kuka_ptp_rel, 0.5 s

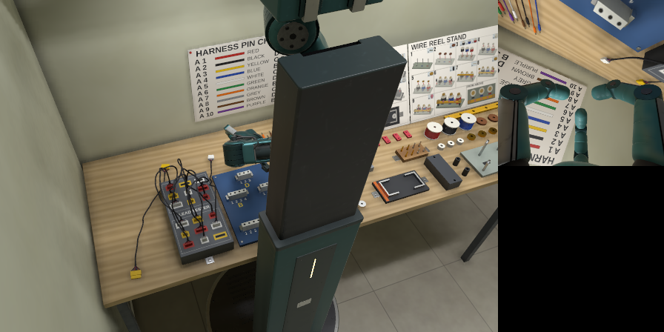R joints -69 -30 112 -53 -108 -4, 295 37 925, 77 1 -64, 3 100 5, 34, tips 0 -26 136, 22 13 137, -22 12 136. Torso joints 828. Base. Camera -630 386 1924, 61 -26 -75, -38 -93 2

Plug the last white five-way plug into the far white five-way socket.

PTP_REL {A1 17.05, A2 14.39, A3 -15.01, A4 -15.56, A5 18.79, A6 -39.50}
GRIP(34.4)
